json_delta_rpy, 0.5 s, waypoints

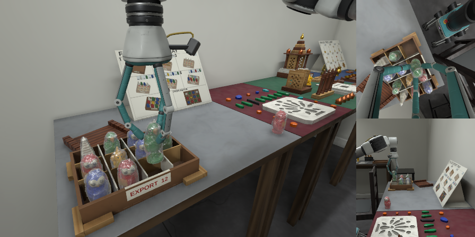R 519 66 132, 0 1 -100, -52 86 0, 33, tips 0 -22 198, 22 13 199, -19 12 200. Base. Camera 211 219 320, 74 -53 -41, -58 -81 -1

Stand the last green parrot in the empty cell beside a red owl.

{"arm": {"position": {"x": 0.6, "y": 1.3, "z": -32.4}, "rotation": {"roll": 0.4, "pitch": -0.2, "yaw": 1.5}, "grip": 0.11, "thumb": {"thumb_x": 0.0, "thumb_y": 8.6, "thumb_z": -2.2}, "index": {"index_x": -14.4, "index_y": -8.1, "index_z": -4.5}, "middle": {"middle_x": 16.1, "middle_y": -7.0, "middle_z": -5.0}}}
